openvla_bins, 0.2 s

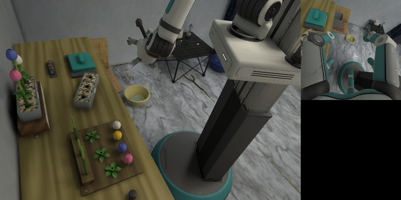R -24 -204 853, -22 -15 96, 86 43 26, 109, tips 0 -67 147, 58 -19 147, 35 49 147, -35 49 147, -58 -19 147. Camera 718, 12 -72 -69

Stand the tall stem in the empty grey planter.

121 146 112 102 131 156 146 128 133 128 123 129 128 125 124 128 131 124 128 133 129 128
